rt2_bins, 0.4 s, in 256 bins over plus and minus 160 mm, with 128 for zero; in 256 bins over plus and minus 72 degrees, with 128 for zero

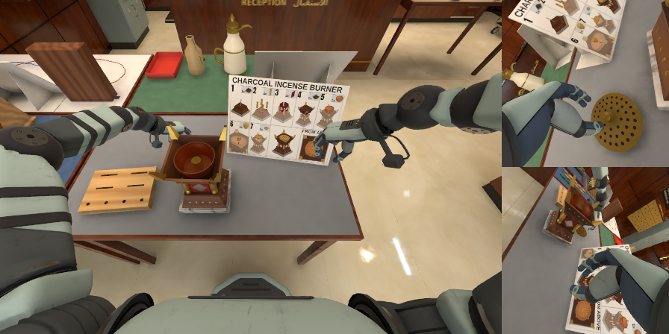R 428 -192 269, -1 -1 -100, 50 86 -1, 26, tips 13 20 104, 20 58 105, 6 58 105, -8 34 55. L 636 269 81, -1 0 -100, -71 71 0, 40, tips 13 -13 105, 20 -66 105, 5 -65 105, -8 -34 55. Base. Head 0 55. Camera 127 1 658, 57 0 -82, 0 -100 0

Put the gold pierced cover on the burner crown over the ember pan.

0 128 128 128 128 128 128 173 128 128 128 128 128 128 128 128 128 128 128 128 127 128 116 128 128 128 128 128 128 128 128 128 128 128 128 128 128 128 128 128 128 128 128 128
